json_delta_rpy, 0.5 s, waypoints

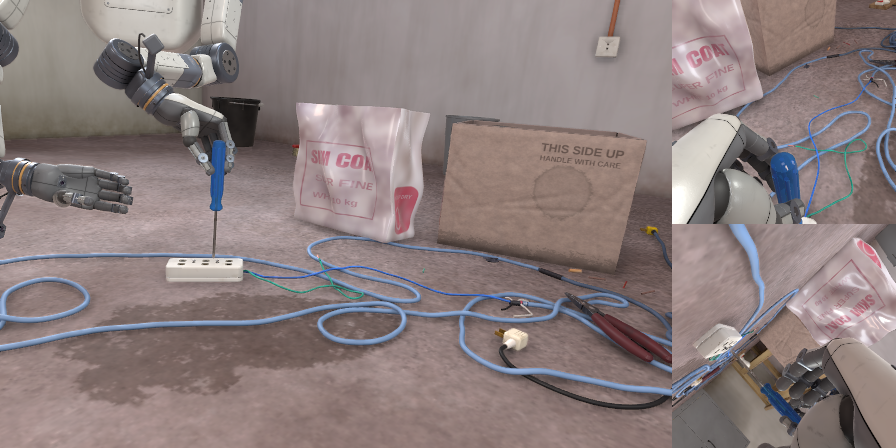R 391 -26 122, 74 67 3, -64 72 -28, 50, tips 15 14 124, 21 79 125, 4 79 125, -12 80 122, -27 82 109. L 432 160 198, 43 29 -85, 47 -88 -6, 13, tips 15 -32 124, 21 -59 126, 3 -60 125, -13 -52 122, -28 -55 109. Camera 1246 157 329, -93 25 -26, 24 97 7

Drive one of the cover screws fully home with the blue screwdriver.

{"right": {"position": {"x": 0.6, "y": 0.1, "z": -0.1}, "rotation": {"roll": 0.1, "pitch": 0.1, "yaw": -0.1}, "thumb": {"thumb_x": 0.0, "thumb_y": -0.2, "thumb_z": 0.2}, "index": {"index_x": 0.0, "index_y": 0.2, "index_z": 0.0}, "middle": {"middle_x": 0.0, "middle_y": 0.2, "middle_z": 0.0}, "ring": {"ring_x": 0.0, "ring_y": -0.2, "ring_z": 0.0}}, "left": {"position": {"x": -0.6, "y": -1.5, "z": -1.2}, "rotation": {"roll": 2.2, "pitch": 0.8, "yaw": -1.5}, "grip": 0.01, "thumb": {"thumb_x": 3.0, "thumb_y": -21.9, "thumb_z": -8.2}, "index": {"index_x": -1.0, "index_y": 14.1, "index_z": -5.1}, "middle": {"middle_x": 0.9, "middle_y": 9.3, "middle_z": -3.9}, "ring": {"ring_x": 0.0, "ring_y": 0.2, "ring_z": 0.0}, "little": {"little_x": -0.3, "little_y": -0.8, "little_z": 0.0}}}
